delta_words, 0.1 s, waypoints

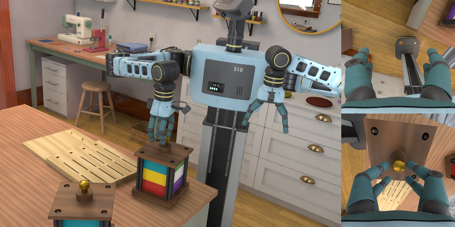R 8 503 1072, 0 100 0, -35 0 -94, 32, tips 18 -24 131, 19 24 131, -19 24 131, -19 -24 131. L 348 435 1089, 0 100 0, -96 0 29, 112, tips 19 66 131, 19 -66 131, -19 -66 131, -19 66 131. Base. Camera 712, 3 36 93, 100 -8 0

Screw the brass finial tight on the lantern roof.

R near 12 ccw 40 open 1t500500500i500501500m500500500r500500500 L right 0 B501500500
